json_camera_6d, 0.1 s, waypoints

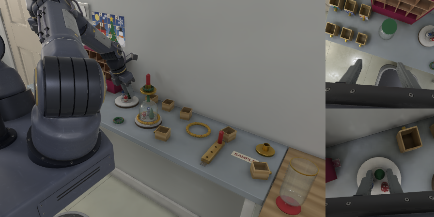R -152 -72 1141, 24 70 67, 69 37 -63, 29. L -440 -251 1014, 8 72 69, 92 21 -32, 72. Base. Camera 556, 3 -87 -50
{"right": {"position": [-0.152, -0.072, 1.141], "rotation": [0.689, -0.610, 0.392, 0.686, 0.371, -0.626], "gripper": 0.029}, "left": {"position": [-0.440, -0.251, 1.014], "rotation": [0.376, -0.664, 0.646, 0.924, 0.211, -0.320], "gripper": 0.072}, "base": [0.000, 0.000, 0.000]}

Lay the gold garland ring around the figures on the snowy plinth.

{"right": {"position": [-0.149, -0.101, 1.123], "rotation": [0.695, -0.604, 0.389, 0.680, 0.378, -0.628], "gripper": 0.028}, "left": {"position": [-0.440, -0.250, 1.015], "rotation": [0.376, -0.665, 0.646, 0.924, 0.212, -0.319], "gripper": 0.072}, "base": [0.001, -0.001, -0.001]}
